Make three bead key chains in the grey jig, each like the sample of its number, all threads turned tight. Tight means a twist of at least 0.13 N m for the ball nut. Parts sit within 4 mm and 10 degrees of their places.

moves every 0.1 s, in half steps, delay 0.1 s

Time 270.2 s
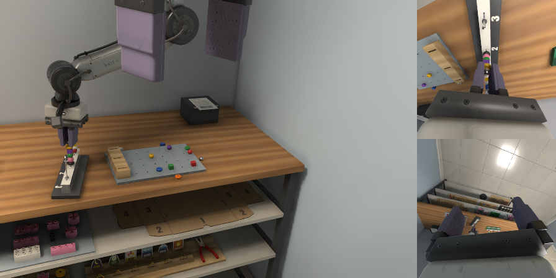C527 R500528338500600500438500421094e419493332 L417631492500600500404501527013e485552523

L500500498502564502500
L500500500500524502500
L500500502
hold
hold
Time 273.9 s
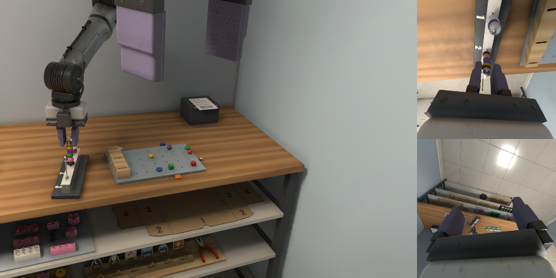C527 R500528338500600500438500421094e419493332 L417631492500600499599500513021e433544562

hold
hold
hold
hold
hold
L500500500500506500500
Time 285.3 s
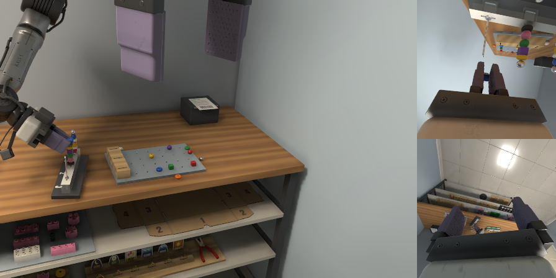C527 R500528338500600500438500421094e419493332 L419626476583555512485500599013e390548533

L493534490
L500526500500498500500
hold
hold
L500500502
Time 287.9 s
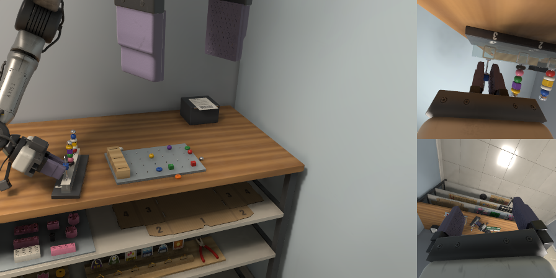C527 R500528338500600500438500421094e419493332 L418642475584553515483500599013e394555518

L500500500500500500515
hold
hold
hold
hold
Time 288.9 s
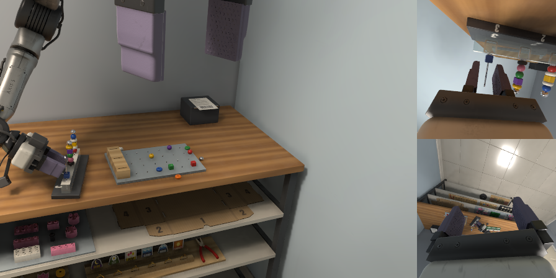C527 R500528338500600500438500421094e419493332 L418636475583553515483500599028e391551525

L516408505498508506500
L541438511499518514500
L564472517498526520500
L572498518498530524500e562494575
L570512517500530526500e571498567
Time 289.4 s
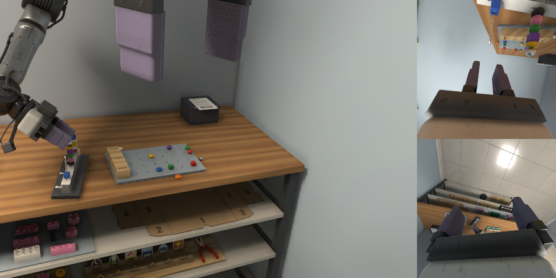C527 R500528338500600500438500421094e419493332 L427620477578563503496500600028e396545545

L570518517502530526500
L568518519502530526500
L568518519504530526500
L568516519504530526500
L568516519506528524500e605496540
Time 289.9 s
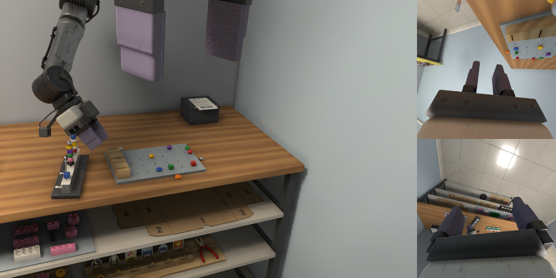C527 R500528338500600500438500421094e419493332 L445624482559579486523500597028e417544558

L568516521508528523500
L566516523510530525500
L566516523510530525500
L566516523512530525500
L566518523514528523500
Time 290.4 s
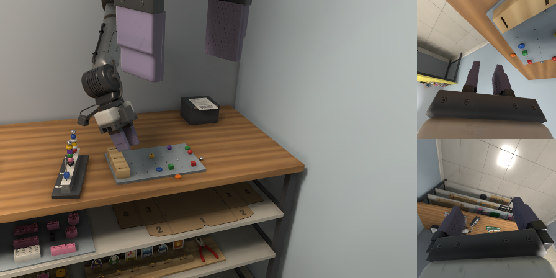C527 R500528338500600500438500421094e419493332 L462628487537591480548500588028e447541565

L566516523516528523500
L566516525516528523500
L566516525518530521500
L566514525518530521500
L566514525520528519500
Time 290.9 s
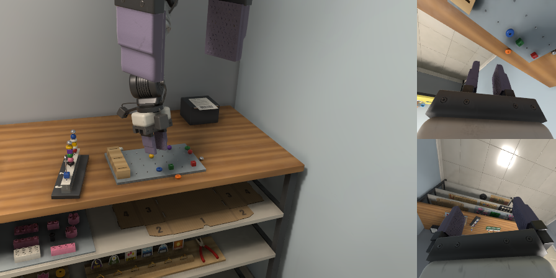C527 R500528338500600500438500421094e419493332 L479633493514598487569499572028e473535562

L564520525517526517500
L556534522517524515500
L537544515513518511500
L516548505
L502536502
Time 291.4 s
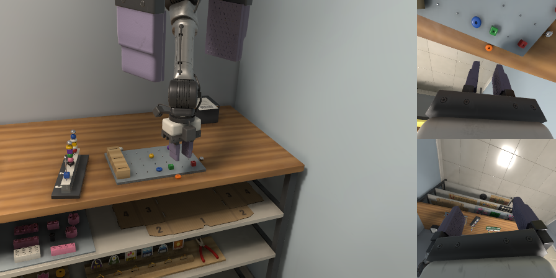C527 R500528338500600500438500421094e419493332 L493640498500600500582500557028e483536554

L498518500
hold
hold
hold
L498516502500510500500
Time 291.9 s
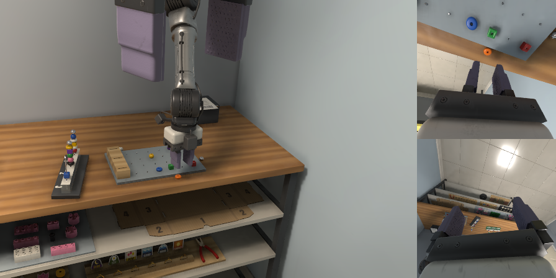C527 R500528338500600500438500421094e419493332 L493644498500600500582500557028e482538553

L496530504500518500500
L494540502500522500500
L494544502500522500500
L498542502500516500500
L498536500500508500500
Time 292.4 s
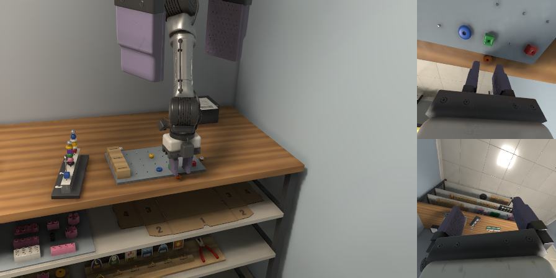C527 R500528338500600500438500421094e419493332 L492653499500600500590500543028e481543548

L500522500
hold
L500500502
hold
L500500500500500500472
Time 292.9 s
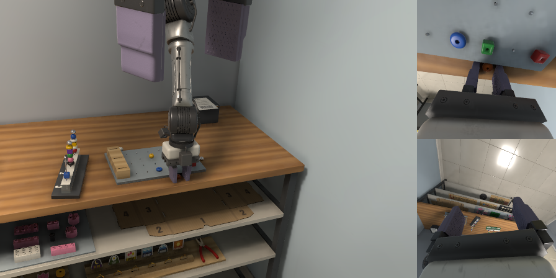C527 R500528338500600500438500421094e419493332 L492657499500600500591500541028e480544546

hold
L500500500
hold
hold
hold
L498496500
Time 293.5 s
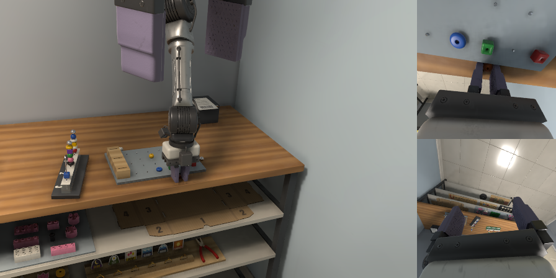C527 R500528338500600500438500421094e419493332 L492657499500600500591500541017e480544546

L492474497
L479454494e510476527
L453450484
L424460472
L405468463
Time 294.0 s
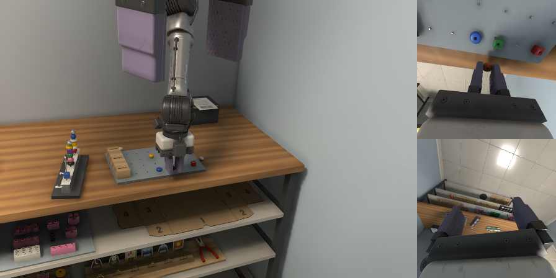C527 R500528338500600500438500421094e419493332 L483647496500600500591500541017e479541552

L405470463
L409470465
L407470465
L405470463
L407470465
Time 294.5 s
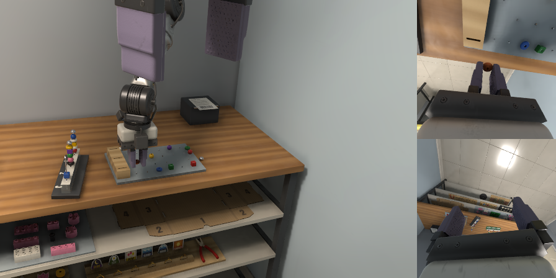C527 R500528338500600500438500421094e419493332 L461640488500600500591500541017e471544553

L409470465
L407470465e457524485
L407470465
L409470465
L413470469
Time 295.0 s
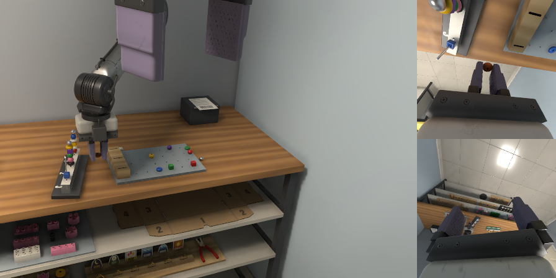C527 R500528338500600500438500421094e419493332 L435631478500600500591500542017e457552549

L421474470
L440486479
L459496485
L479500494
hold
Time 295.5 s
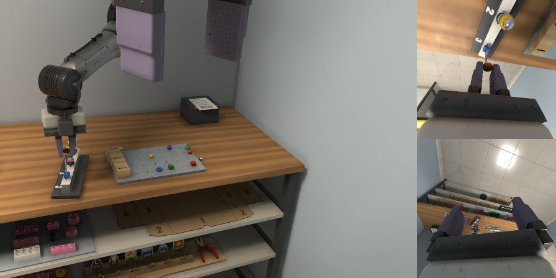C527 R500528338500600500438500421094e419493332 L421628473500600500591500542017e447555546

hold
hold
L502502500
L502508500
L500510500
L500510498
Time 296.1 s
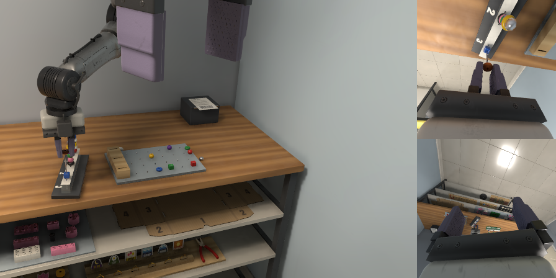C527 R500528338500600500438500421094e419493332 L421629473500600500591500541017e447556546

L500508498
L500510500
L500510500
L500510500
hold
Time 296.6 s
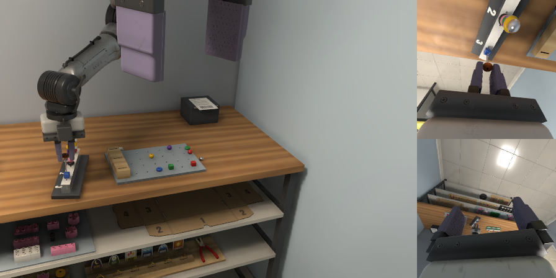C527 R500528338500600500438500421094e419493332 L421632473500600500591500541017e447556545

L500502500
hold
hold
L500516500
L500530500
L500536500
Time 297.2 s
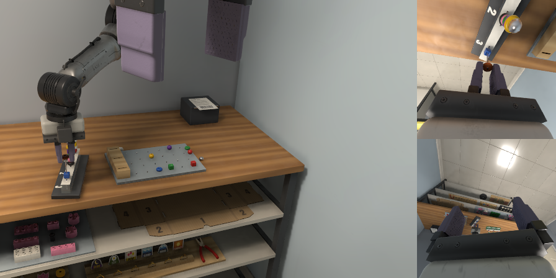C527 R500528338500600500438500421094e419493332 L421633473500600500591500541017e446556544

L500536500
L500534500
L500530500
hold
L500506502
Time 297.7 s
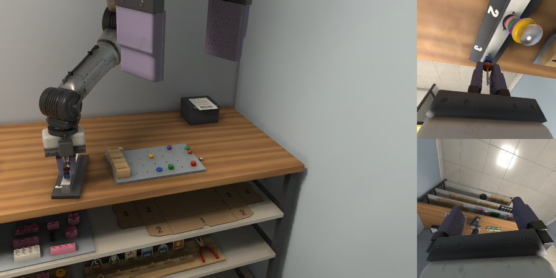C527 R500528338500600500438500421094e419493332 L421642473500600500591500541017e445558541

Le508502495
hold
hold
L500500500502500500511
hold
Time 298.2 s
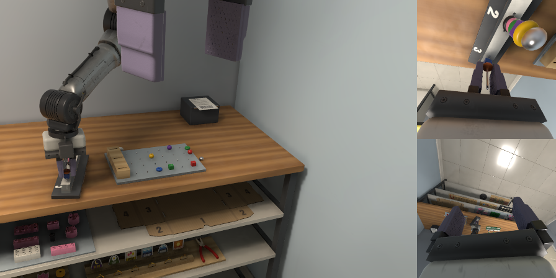C527 R500528338500600500438500421094e419493332 L421643473500600500591500541017e446558541

L500500498500500500500
hold
hold
hold
L500494500
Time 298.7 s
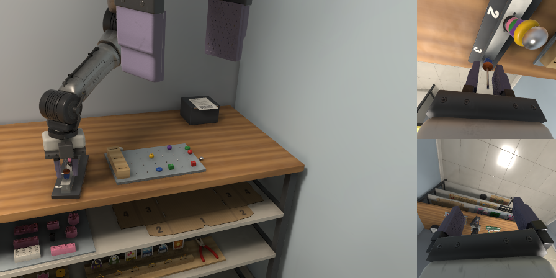C527 R500528338500600500438500421094e419493332 L421643473500600500591500541028e446558540

L500466500
L500436502
L502408504
L503402510
L511430541
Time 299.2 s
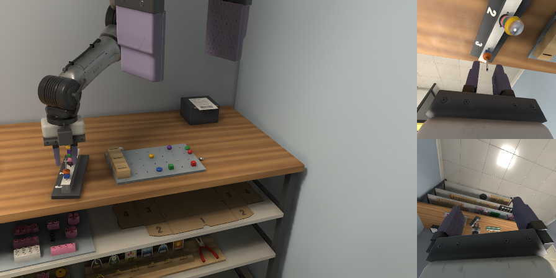C527 R500528338500600500438500421094e419493332 L421628473500600500591500541028e448555547

L522472577
L530510600e543444567
L532530602
L532540600
L530540602
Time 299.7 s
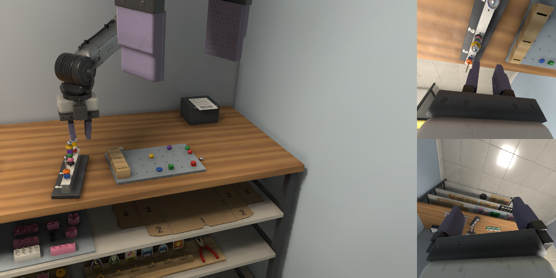C527 R500528338500600500438500421094e419493332 L427626494500600500591500541028e457542562

L530540602
L530540602
L530540600
L530538600
L529536594e519472517
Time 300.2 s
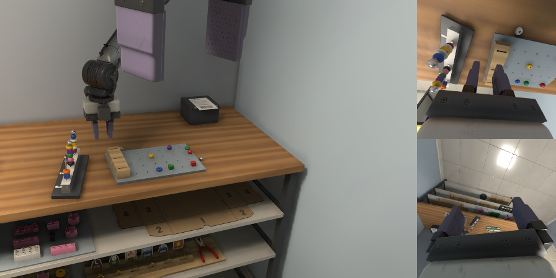C527 R500528338500600500438500421094e419493332 L435637520500600500591500541028e462531571

L525534586
L521526567
L514518549
L508510525
hold
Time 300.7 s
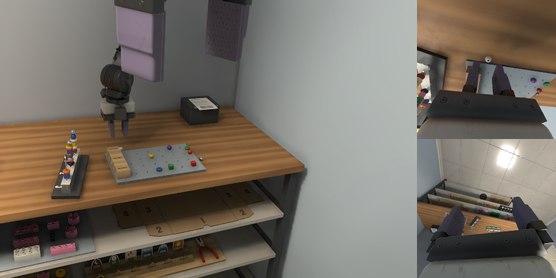C527 R500528338500600500438500421094e419493332 L441643538500600500591500541028e464527573

hold
hold
L500500500
hold
L500516500
L500544500
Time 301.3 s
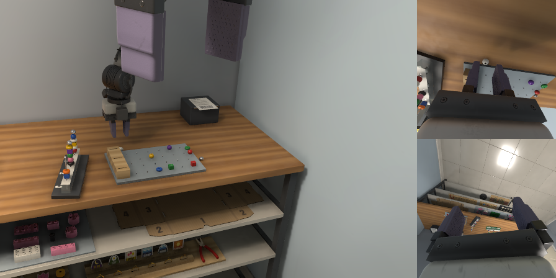C527 R500528338500600500438500421094e419493332 L441644538500600500591500541028e463528572

L500560498
L500558498
L500540500
hold
hold
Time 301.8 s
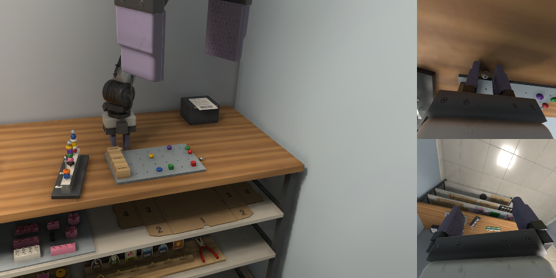C527 R500528338500600500438500421094e419493332 L441656538500600500591500541028e459536567

hold
hold
L500500500500498500472
hold
L500500500500500500500
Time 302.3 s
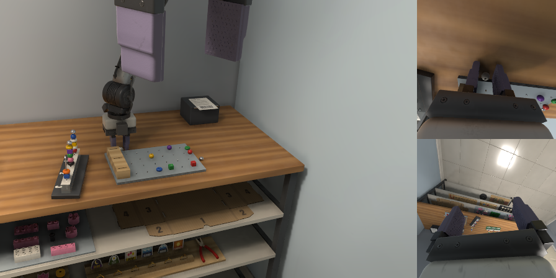C527 R500528338500600500438500421094e419493332 L441656538500600500591500542028e459536567

hold
hold
hold
hold
hold
L500496500
